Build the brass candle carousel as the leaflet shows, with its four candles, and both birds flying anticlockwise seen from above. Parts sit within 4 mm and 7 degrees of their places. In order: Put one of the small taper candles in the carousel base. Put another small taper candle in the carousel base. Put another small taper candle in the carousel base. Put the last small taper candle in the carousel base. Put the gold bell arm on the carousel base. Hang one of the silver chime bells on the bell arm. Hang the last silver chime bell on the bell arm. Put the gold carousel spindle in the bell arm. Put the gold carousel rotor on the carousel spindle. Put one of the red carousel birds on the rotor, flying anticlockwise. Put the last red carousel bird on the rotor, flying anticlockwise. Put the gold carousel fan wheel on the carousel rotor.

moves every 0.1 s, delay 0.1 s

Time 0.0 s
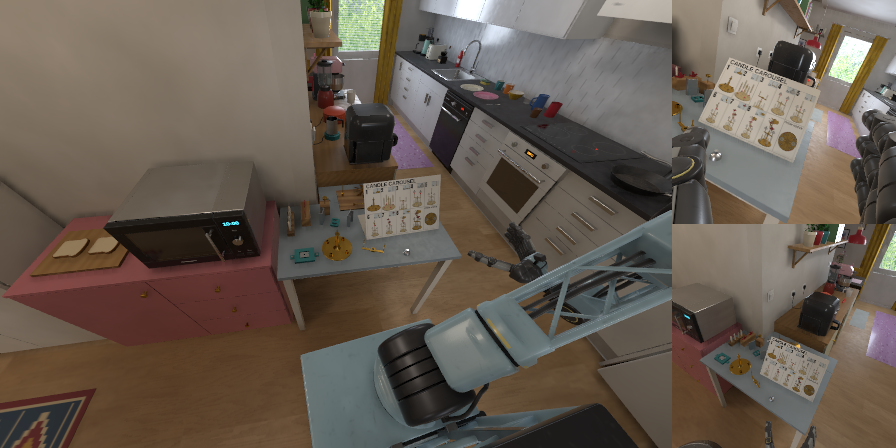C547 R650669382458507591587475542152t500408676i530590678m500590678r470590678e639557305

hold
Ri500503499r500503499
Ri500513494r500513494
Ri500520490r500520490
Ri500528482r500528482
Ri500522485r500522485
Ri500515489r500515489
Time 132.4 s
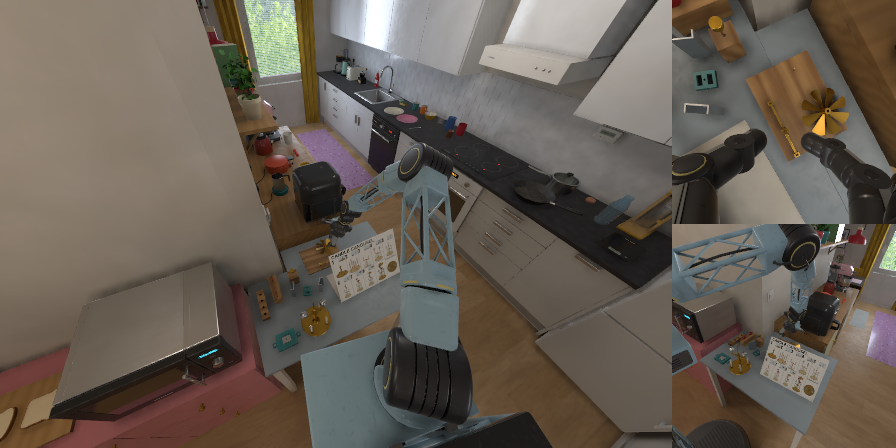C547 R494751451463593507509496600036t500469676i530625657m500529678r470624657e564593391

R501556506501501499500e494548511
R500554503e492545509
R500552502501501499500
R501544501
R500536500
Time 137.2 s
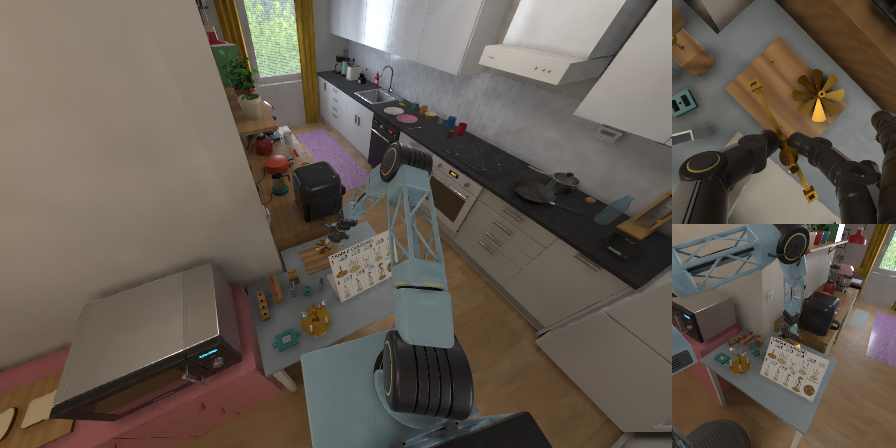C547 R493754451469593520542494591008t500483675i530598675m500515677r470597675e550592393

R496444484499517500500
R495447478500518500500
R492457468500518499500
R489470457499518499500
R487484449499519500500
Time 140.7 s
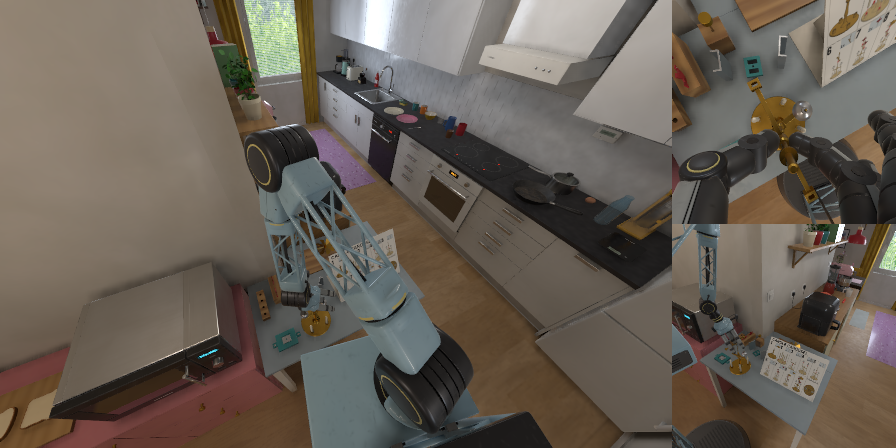C547 R474741359508593535599495490008t500483675i530595676m500515677r470595676e473562353

R501502504
R500503502
R500505500
R500506500
R500506499
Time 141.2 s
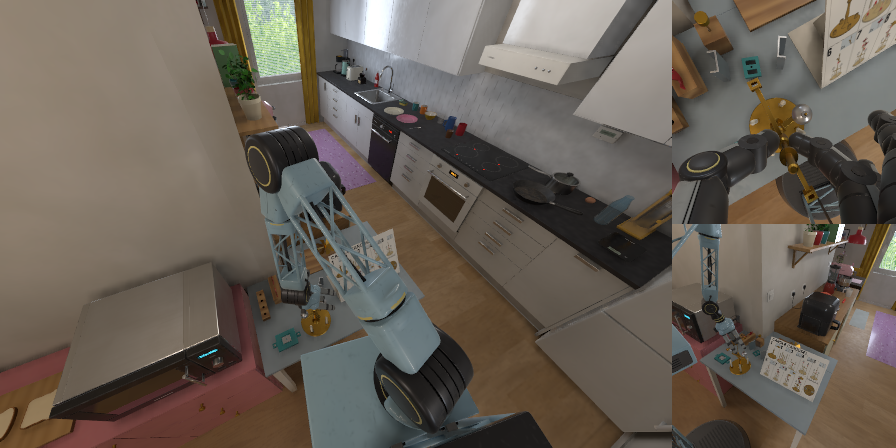C547 R475743361509594534599494490008t500483675i530595676m500515677r470595676e473563354

R500505500
R500505500
R501505500
R501506500
R501506500
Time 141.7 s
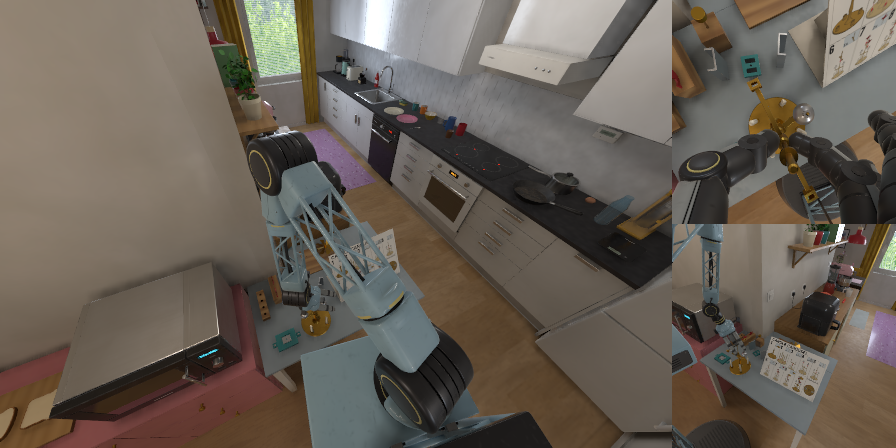C547 R475746361509594534599494490008t500483675i530595676m500515677r470595676e472567356

R500506500
R500505500
R500505500
R501505500
R501506500
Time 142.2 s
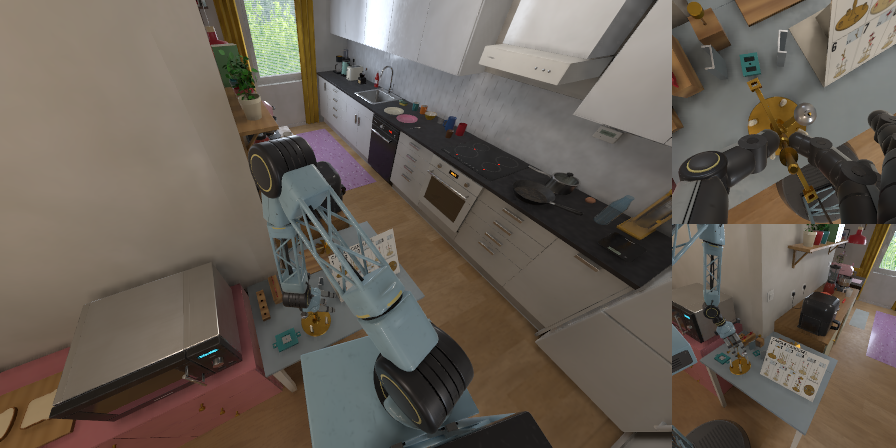C547 R475749361509594534599494490008t500483675i530595676m500515677r470595676e472570358

R500506500
R500499500
hold
hold
hold
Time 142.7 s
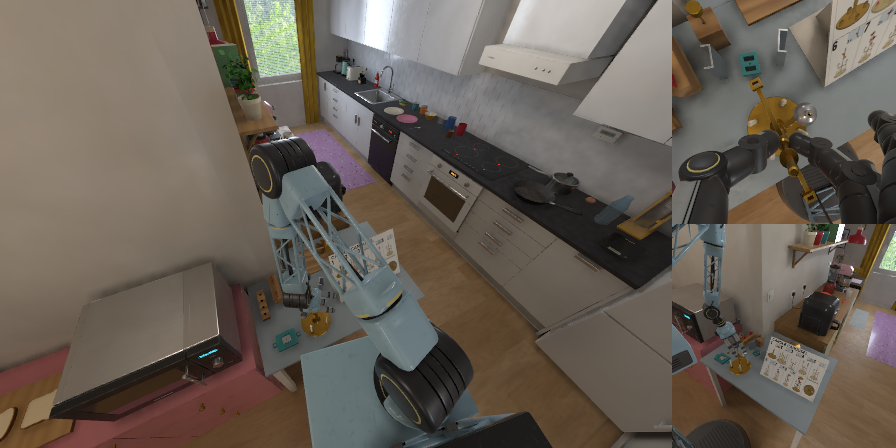C547 R475750361509594534599494490008t500484675i530595676m500515677r470595676e472571358

hold
hold
R500500500t500510496i500499500m500483493
Rt500505498m500492497
Rt500499500i500501500m500500501
R500499499i500501500m500501500
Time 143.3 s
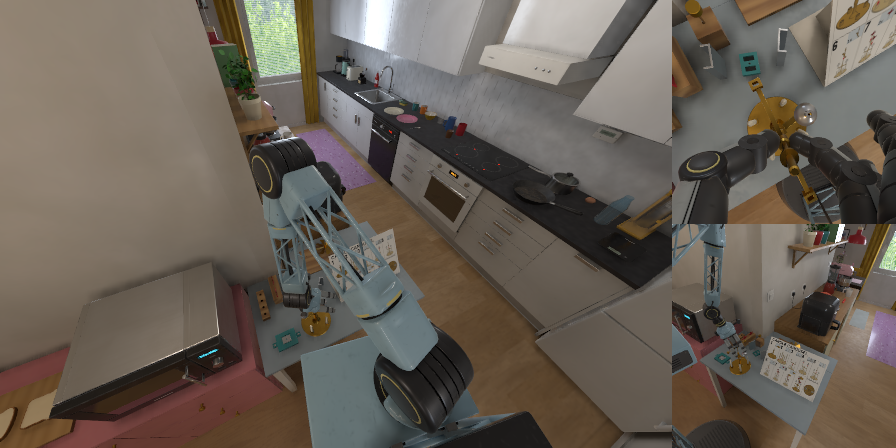C547 R475750361509594534599494490008t500483675i530594676m500515677r470595676e472571358

Rt500499500
R500500500t500499500m500500499
Rt500498500m500501499
Rt500494500i500505497m500506500r500505497
Rt500489500i500516491m500511500r500516491
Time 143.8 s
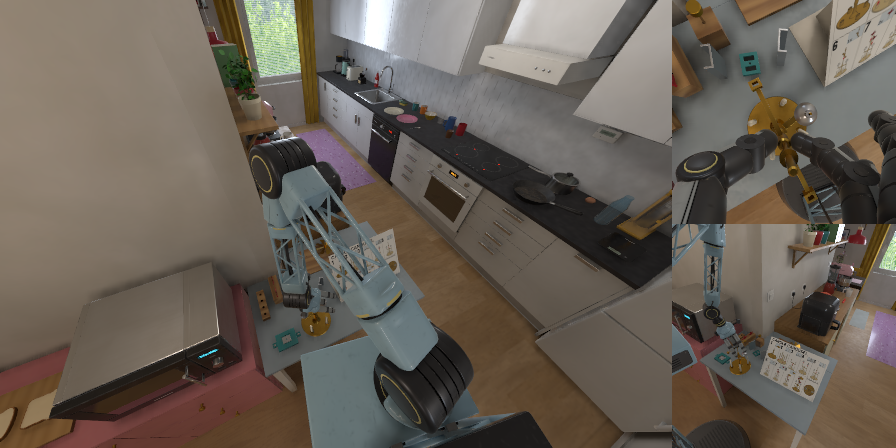C547 R475750361509594534599494490013t500481675i530596676m500517677r470595676e472571358

Ri500517490r500517491
Rt500493501i500516490r500521487
Ri500514490r500516489
Ri500511492r500511491
Ri500508493
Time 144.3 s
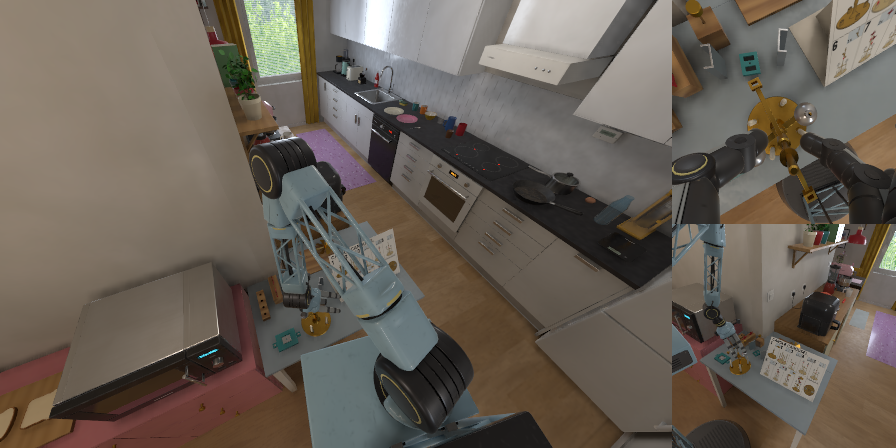C547 R475750361509594534599494490034t500471676i530618662m500528678r470621661e472571358

R500499500i500504496r500502498
R500496500r500505496
R500490500i500502499r500505496
R501482500
R501474500
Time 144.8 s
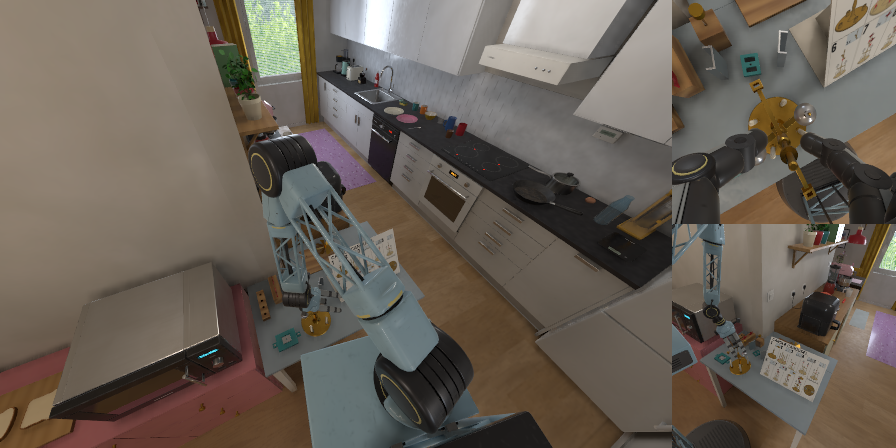C547 R475747361509594534599494490034t500470676i530625656m500528678r470624657e472569357

R499465501501499500500r500501499
R497457502501497500500
R494458503501497500500
R493464505500497500500
R494478504
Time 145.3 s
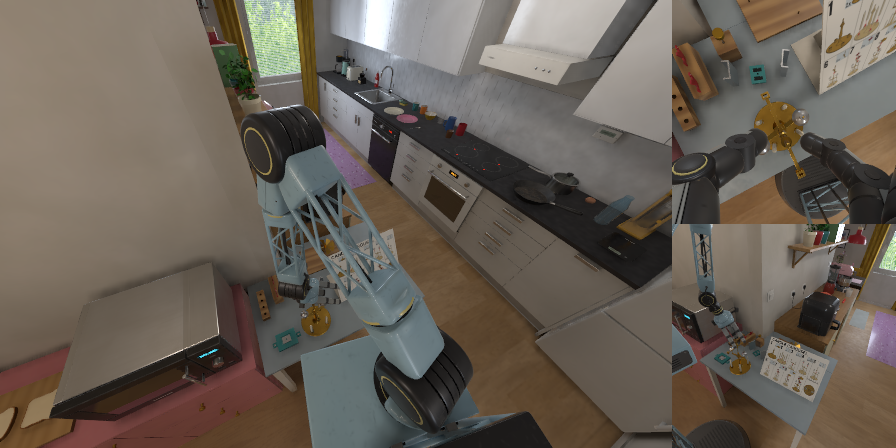C547 R473729362507593535600495493034t500470676i530625657m500528678r470623658e477551346

R497490503
hold
hold
hold
Rt500499500m500501501r500501499
Rt500488504i500494505m500512504r500495504
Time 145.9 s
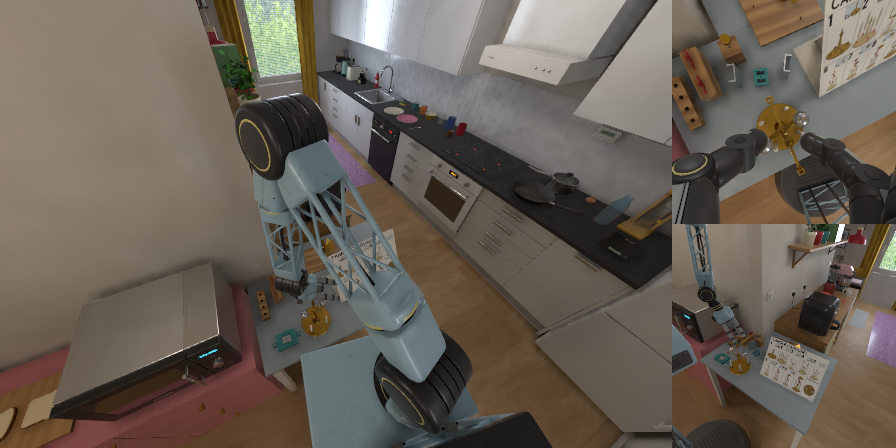C547 R472725363507593535600494494034t500470676i530625657m500528678r470623658e479545340

Rt500466506i500486511m500533506r500484511
Rt500451504i500477516m500546503r500475516
Rt500449497i500474514m500545497r500480512
Rt500466495m500529495r500490505
Rt500481494m500519495r500499499
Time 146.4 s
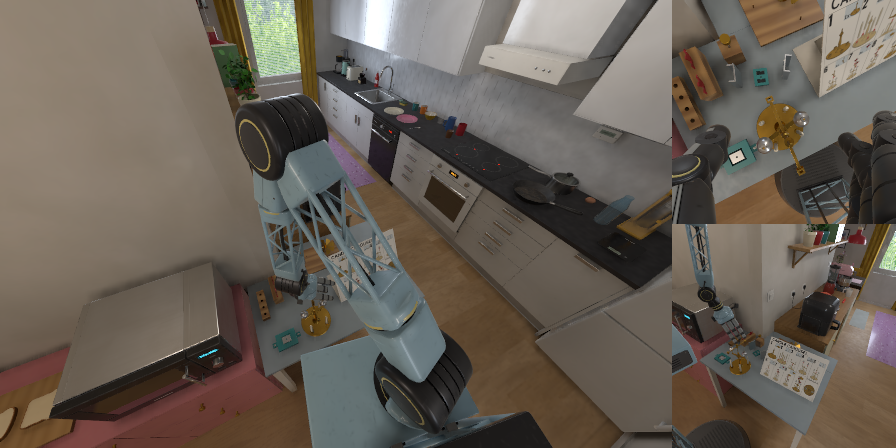C547 R472725363507593535600494494132t500421681i530596677m500577682r470593679e479545340

Rt500489496i500498500r500504497
Rr500504497
R499499500t500499498i500497500m500498499r500499497
R494498499501499500500t500505499i500494500m500493500r500496497
R486497498t500509500i500491500m500490500r500492497
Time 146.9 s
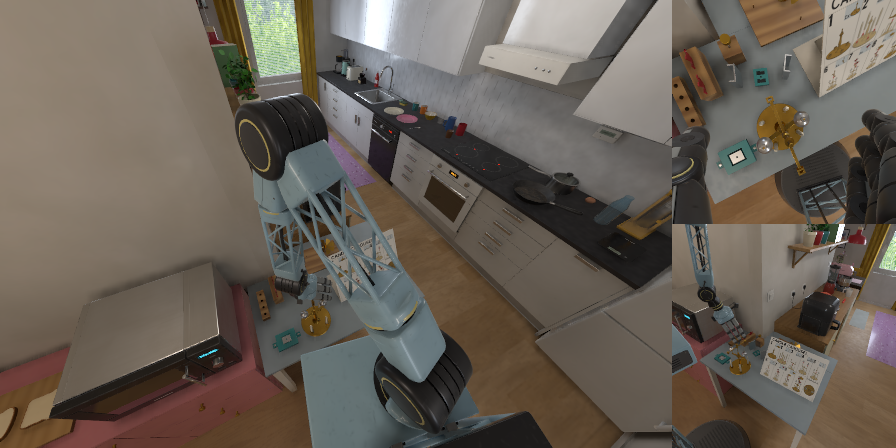C547 R472724363507593535600494494152t500409676i530589678m500588678r470587681e479545340

R476499496501498500500t500510500i500490500m500490500r500493498
R467502495t500511500i500490500m500490500r500492499e478504482
R459507495500497500500t500509500i500489500m500490500r500491500
R452510495501496500500t500507500i500489500m500489500r500490500
R448512497501495500500t500506500i500489500m500489500r500489500
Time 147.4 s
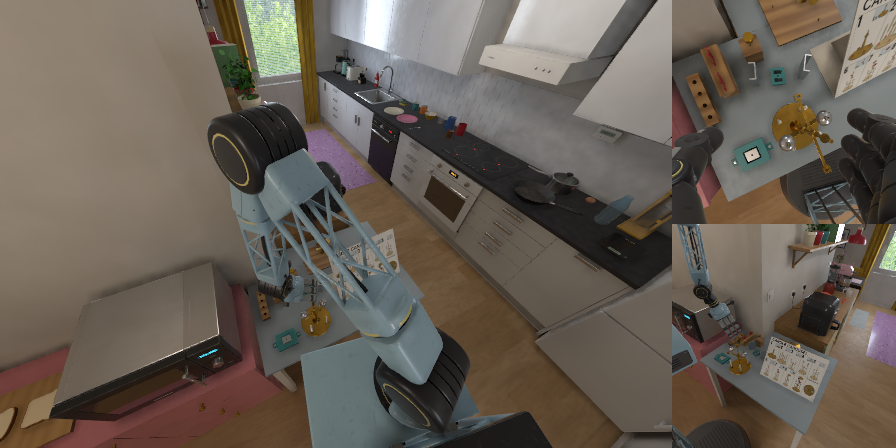C547 R457726361506593536600494498125t500423676i530573678m500572678r470574678e471546333

R447513501502494500500t500506500i500489500m500489500r500489500
R448514507502493500500t500507500i500489500m500489500r500489500
R450516513502493500500t500508499i500489500m500488500r500489500
R454516521502492501500t500509499i500488500m500488500r500488500
R458516529502492501500t500509499i500488500m500488500r500488500
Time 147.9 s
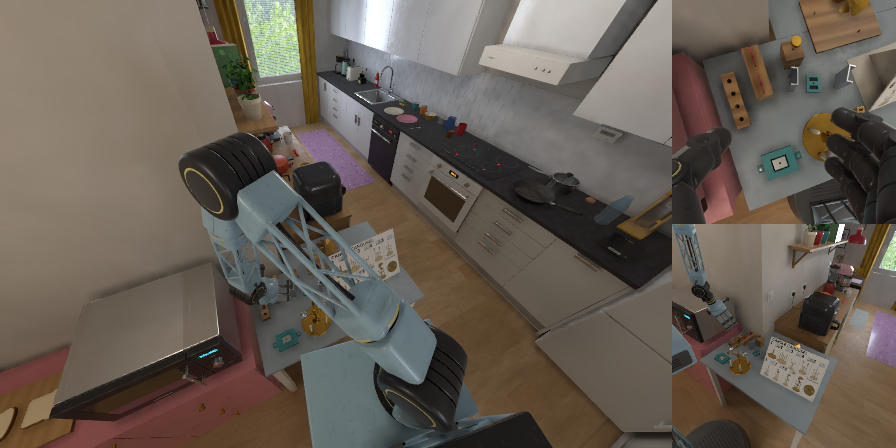C547 R430733364503592540599493508099t500433676i530556678m500555678r470558678e458556329

R466516538502492501500t500510500i500488500m500489500r500488500
R472516545502492501500t500510500i500489500m500489500r500489500
R480515549503492502500t500511500i500489500m500488500r500489500e496523517
R485515551503492502500t500510500i500488500m500488500r500488500
R489519550502493501500t500511500i500488500m500488500r500488500
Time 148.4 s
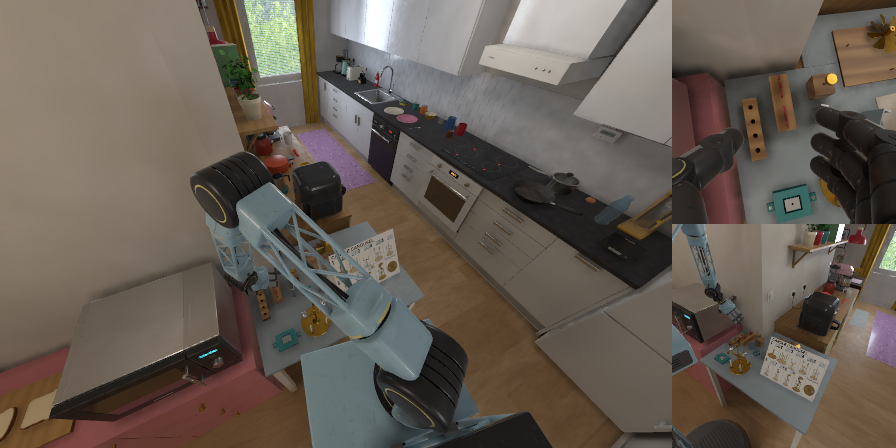C547 R415741384497590543597493522068t500446676i530539678m500538678r470541678e453569336

R492526548502493501500t500511500i500488500m500488500r500488500
R494535543502493501500t500512500i500494500m500494500r500489500
R497541535502493501500t500512500i500494500m500495500r500495500
R498544526502494501500t500512500i500496500r500495500
R500544518502495502500t500512500
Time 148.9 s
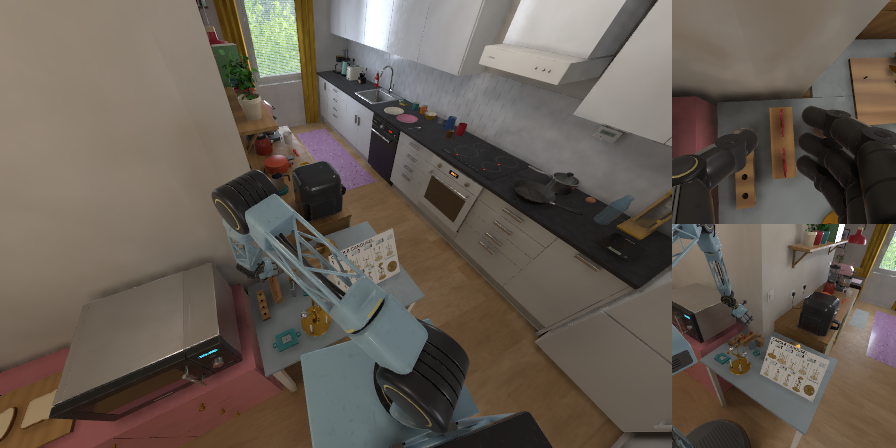C547 R411758405491589544594493533040t500462676i530526678m500525678r470526678e451586347

R500540510502495502500t500501500r500499500
R502532506t500504499i500497499m500497499r500497499
R501523502501498501500t500502500i500499500m500499500r500499500
R501515501t500505500
R501507500500499501500t500504500i500501500m500501500r500501500
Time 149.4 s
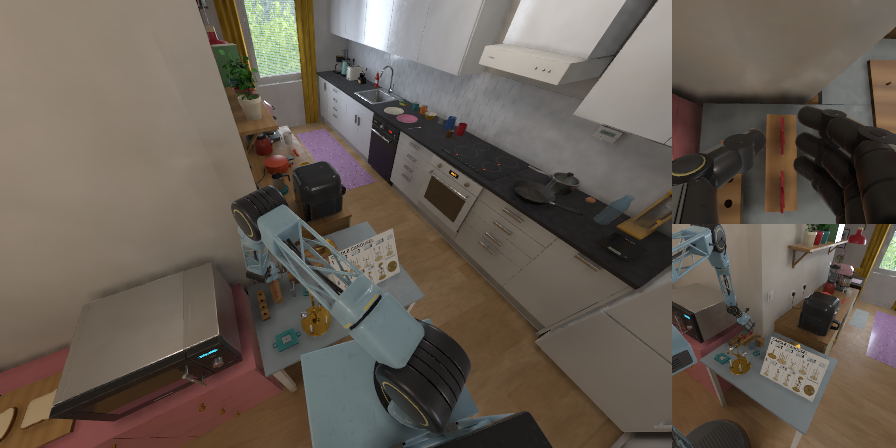C547 R410774409488588546592493538030t500469676i530523678m500523678r470523678e452604356

Rt500501500i500500499m500499500r500500499
R501499500t500505498i500497499m500497499r500497499
Rt500502500i500501500m500501500r500501500
Ri500500501m500499499r500500501
R501504501i500500501m500499501r500500501
